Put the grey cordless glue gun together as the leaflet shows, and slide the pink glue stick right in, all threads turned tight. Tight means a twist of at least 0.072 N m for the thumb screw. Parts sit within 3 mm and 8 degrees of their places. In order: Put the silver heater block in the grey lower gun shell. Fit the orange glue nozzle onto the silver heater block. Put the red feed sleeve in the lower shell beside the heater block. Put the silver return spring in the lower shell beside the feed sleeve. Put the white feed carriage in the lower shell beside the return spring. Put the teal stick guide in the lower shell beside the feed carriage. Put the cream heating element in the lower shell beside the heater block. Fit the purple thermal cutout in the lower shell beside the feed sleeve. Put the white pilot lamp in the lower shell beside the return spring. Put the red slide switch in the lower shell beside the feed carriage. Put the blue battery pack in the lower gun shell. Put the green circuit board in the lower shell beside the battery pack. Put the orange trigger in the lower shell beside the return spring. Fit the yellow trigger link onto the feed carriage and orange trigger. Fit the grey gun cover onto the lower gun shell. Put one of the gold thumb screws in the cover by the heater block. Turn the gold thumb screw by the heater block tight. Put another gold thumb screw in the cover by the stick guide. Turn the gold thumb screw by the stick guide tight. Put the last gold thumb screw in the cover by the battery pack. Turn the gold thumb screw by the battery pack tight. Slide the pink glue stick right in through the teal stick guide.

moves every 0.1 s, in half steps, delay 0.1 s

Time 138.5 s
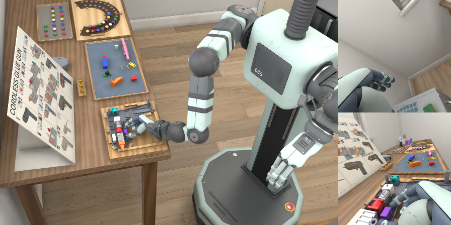C547 R476767475417553484480497598015t514520604i513559605m505536561r492535552e536693481 L580698389500600500580500560081t513510603i518411604m503411605r489410602e663661406

hold
R504500500t495496501
R506498502t495496500
R514494504
R520490506
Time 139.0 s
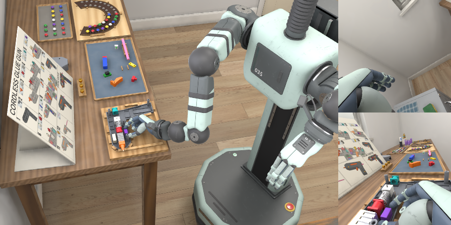C547 R476767475417553484480498598015t513519605i513559605m505536562r492534555e536692481 L579698389500600500580500560081t513510603i518411604m503411605r489410602e663661406

R524488506
R524486508
R516488506t500501500
R510492504t503503500
R506492504
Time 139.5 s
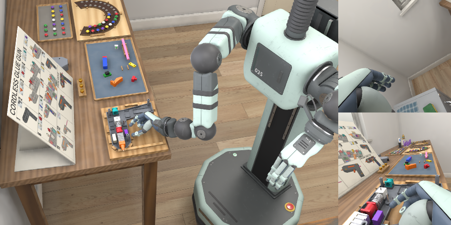C547 R481764476417553484480497598018t509516604i513559605m505536562r492534555e537689481 L580698389500600500580500560081t513510603i518411604m503411605r489410602e663661406

R504488504
R502490502
hold
hold
hold
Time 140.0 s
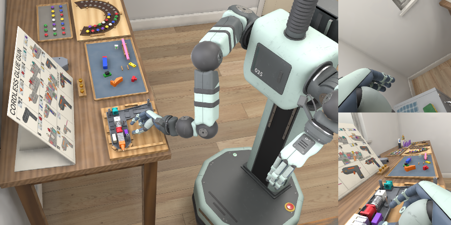C547 R482762476417553484480497598016t512519604i513559605m505536562r492534555e537687481 L580698389500600500580500560081t513510603i518411604m503411605r489410602e663661406

hold
hold
R500500504
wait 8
R500490502
R500480506500498498500t501502500i500498500
R496472522506496496500t501505500i500496500e502464508
R492470544512492492500t501508498i501491498m500500499r500500499e498454514
R485476572522486488500t500501500i500498500m500501500r500499500e490450522
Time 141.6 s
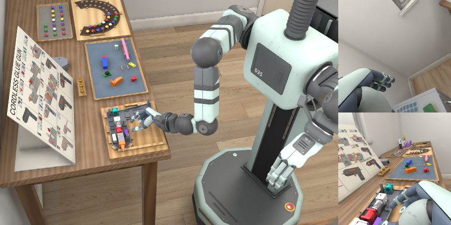C547 R481759478418555484478496598013t513521604i513558606m505536562r492534555e537683482 L579699389500600500580500560081t513510603i518411604m503411605r489410602e663661406

R479488596530480484500t500501500i500498500r500500501
R477496610532476480500t501511497i502489496m500500499r500500499
R475498612532474480500t500499500i500501500m500500501r500501500
R475496612532474480500t499497501i499504501
R475496612530472478500t499494502m500500501r500500501
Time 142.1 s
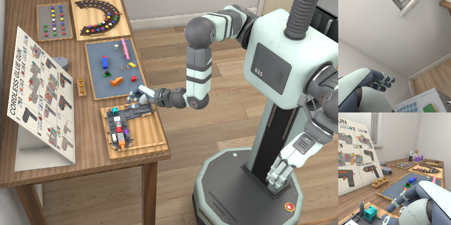C547 R477757502430570486460477589000t514529603i514548603m505537562r492534555e530671491 L579698389500600500580500560081t513510603i518411604m503411605r489410602e663661406

R475496612528470478500
R475498612528470480500
R475496612526468480500
R475496610524468478500
R477496600520472480500e463450632
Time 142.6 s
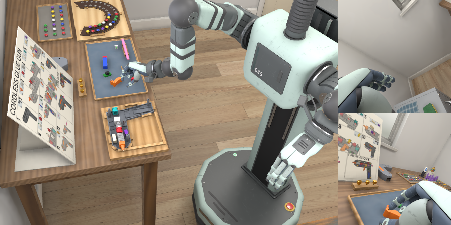C547 R471757531449585490433467566009t512523605i513554605m505537563r492534556e518664508 L579699389500600500580500560081t513510603i518411604m503411605r489410602e663661405

R481498588516474484500e485450626
R483496580516474484500e505450620
R483496576516476484500e515456618
R483496572514476484500e519468604
R483498574512474484500e517482584
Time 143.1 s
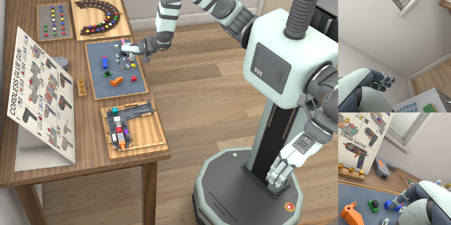C547 R467757554465593493415471544009t512523605i513554605m505537563r492534556e515652541 L579698390500600500580500560081t513510603i518411604m503411605r489410602e663661405

R479496588512468480500e517492588
R477496602512464478500
R477498610512460476500
R477498612512460476500
R477500608510462476500e482536538
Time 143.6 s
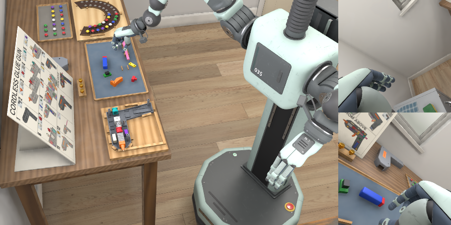C547 R462757577484599496402485516009t512523605i513554605m505537563r492534556e519650564 L579698390500600500580500560081t513510603i518411604m503411605r489410602e663661405

R481504596506466478500e474544532
R488504568504476484500e482536530
R494502540502486490500
R500500518502494496500
hold
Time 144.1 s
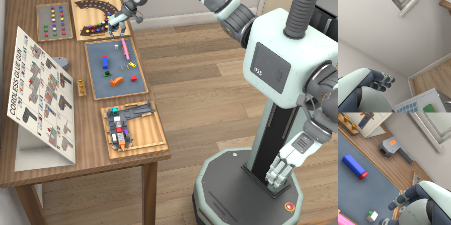C547 R458758598501600499401501490009t512523605i513554605m505537563r492534556e515659573 L579698390500600500580500560081t513510603i518411604m503411605r489410602e663661405

hold
hold
hold
hold
R502496498
R504496496
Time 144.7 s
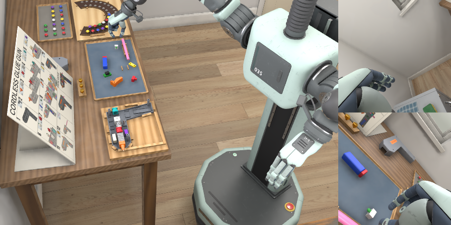C547 R458758599502600500401502489009t512523605i513554605m505537563r492534556e515659574 L579698390500600500580500560081t513510603i518411604m503411605r489410602e663661405

hold
hold
hold
R498504498
R496510496500498500500
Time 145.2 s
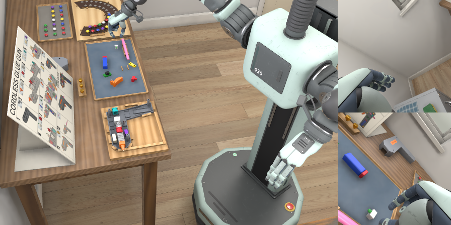C547 R458758598502600500401502489009t512523605i513554605m505537563r492534556e515659573 L579698390500600500580500560081t513510603i518411604m503411605r489410602e663661405

R496524494
R496536494500498500500
R498544496
R500542498
R502530500
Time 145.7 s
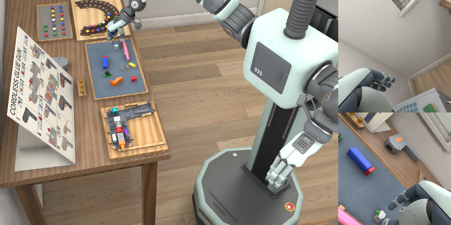C547 R457766597502600500401502488009t512523605i513554605m505537563r492534556e512664575 L579698390500600500580500560081t513510603i518411604m503411605r489410602e663661405

R502516502
R502506500
hold
hold
Rt500503500i500499500
Rt500506500i500495500
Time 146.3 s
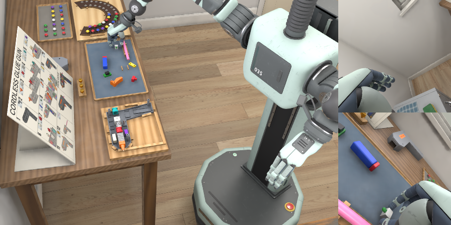C547 R457770597502600500401502488009t512523605i513554605m505537563r492534556e511667576 L579698390500600500580500560081t513510603i518411604m503411605r489410602e663661405

Rt500506500
Rt500506500i500495500
Rt500504499i500497499
Rt501509497i502491497m500500498r500500498
Rt502515494i503485494m500500497
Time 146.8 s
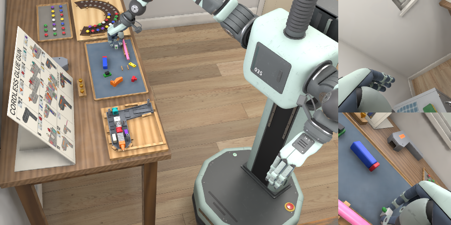C547 R457770597502600500401502488003t512528605i513551606m505537563r492534556e511667576 L579698390500600500580500560081t513510603i518411604m503411605r489410602e663661405

Rt502516494i503485494r500500497
Ri502484494m500500497
Rr500500498
Rm500500497r500500498
Rr500500498
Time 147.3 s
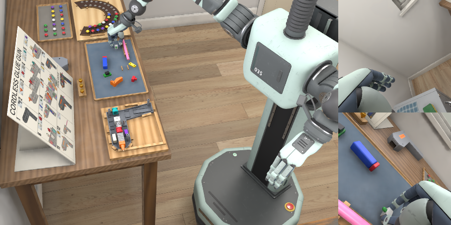C547 R457770597502600500401502488002t513529604i513550605m505537558r492534552e511667576 L579698390500600500580500560081t513510603i518411604m503411605r489410602e663661405

hold
R502496500t502516494m500500497r500500498
R502490500
R502480500
R502460500m500501498r500501498
R504442496
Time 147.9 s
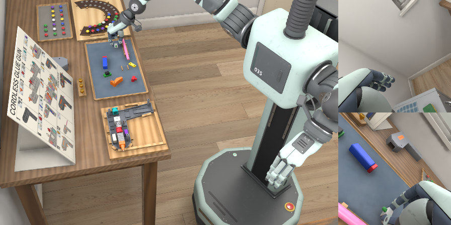C547 R457767597502600500401502488002t513529604i513550605m505537554r492534549e512666576 L579698390500600500580500560081t513510603i518411604m503411605r489410602e663661405

R504444482500506500500
R504456462500514500500
R504476432500524500500r500501499
R507492408502530500500
R509500394502536500500
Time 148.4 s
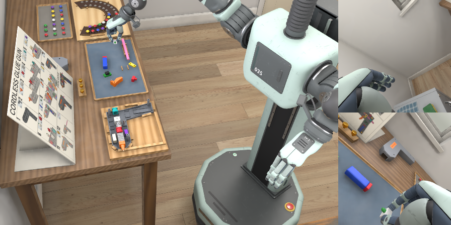C547 R457757587502600500400502501002t513529604i513550605m506538553r492536547e514655566 L579698390500600500580500560081t513510603i518411604m503411605r489410602e663661405

R511500392500538502500
R511498392500538502500
R509500394500538500500
R509500394500538500500
R509500394500538500500
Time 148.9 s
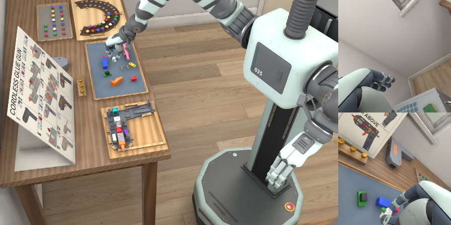C547 R459757559501600500406501534002t513529604i513550605m506538553r492536547e516650537 L579698390500600500580500560081t513510603i518411604m503411605r489410602e663661405

R509500394498538500500
R507500394498538500500
R509500396500540500500
R509500396500540500500
R509500396500538500500
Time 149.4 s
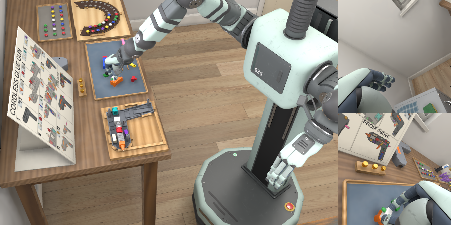C547 R460757531501600501423500564002t513529604i513550605m506538553r492536547e524653513 L579698389500600500580500560081t513510603i518411604m503411605r489410602e663661405

R507500396498538500500
R507500396498538500500
R507500396500538500500
R509500398500538500500
R509502398500538500500
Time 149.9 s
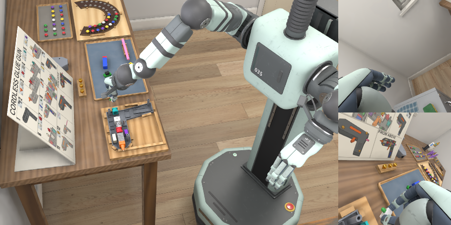C547 R462757503500600500449500586002t513529604i513550605m506538553r492536547e528662499 L579698389500600500580500560081t513510603i518411604m503411605r489410602e663661405

R509508404500536500500
R507512414498532500500
R504510440498524500500
R504506466498514500500
R502502490
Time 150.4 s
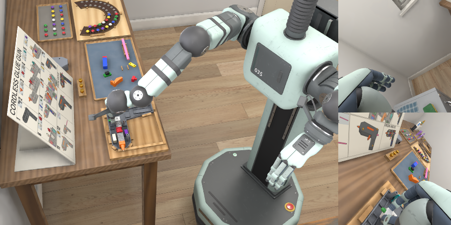C547 R463759481500600500474500597002t513529604i513550605m506538553r492536547e528679489 L579699389500600500580500560081t513510603i518411604m503411605r489410602e663661405

hold
hold
hold
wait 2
R500498504
R500498506
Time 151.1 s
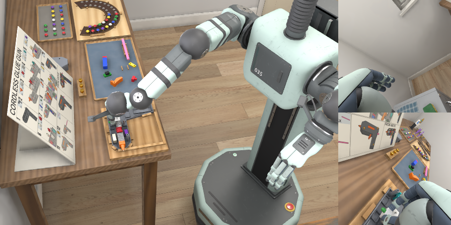C547 R463759481500600500475500597002t513529604i513550605m506538553r492536547e528681488 L579699389500600500580500560081t513510603i518411604m503411605r489410602e663661405

hold
R500500504
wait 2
R500500504502500502500t501515495
R502500502504500504500
R502508502506500508500
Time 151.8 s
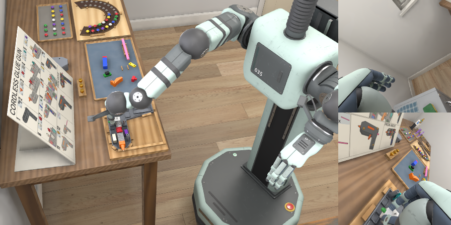C547 R463759481500600500475500597002t513529604i513550605m506538553r492536547e528681488 L579699389500600500580500560081t513510603i518411604m503411605r489410602e663661405

R502516502506500508500
R502524502504500506500
R500524504
R502522504
R502518504
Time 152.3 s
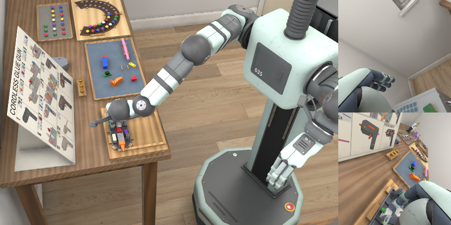C547 R463763481494600504475495597002t512529604i513550605m506538553r492536547e529686486 L580699389500600500580500560081t513510603i518411604m503411605r489410602e663661405

R502514502
R502514502
hold
hold
R502506504
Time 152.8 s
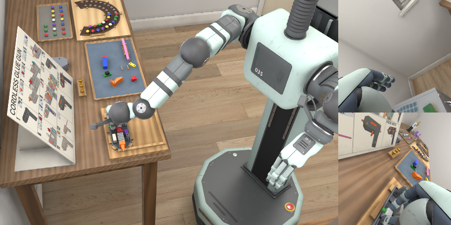C547 R462765481494600504476495597002t512529605i513550605m506538553r492536547e529688486 L580699389500600500580500560081t513510603i518411604m503411605r489410602e663661405

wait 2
R502504504
R502500504t502512496i502488496
Rt501504499i501496499
Rt500499500i500501500
hold
Rt500499500
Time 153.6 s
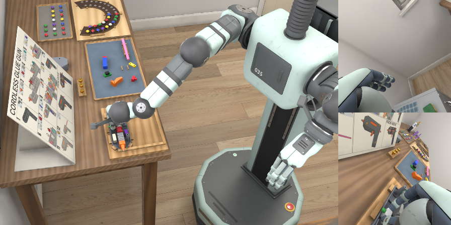C547 R463765481494600504476495597004t512528605i513551606m506538553r492536547e529687486 L579699389500600500580500560081t513510603i518411604m503411605r489410602e663661405

Ri500501500
Rt500497500i500503500
Rt500495500i500505500
Ri499503500m500500501r500500501
Rt500498500m500499504r500499504
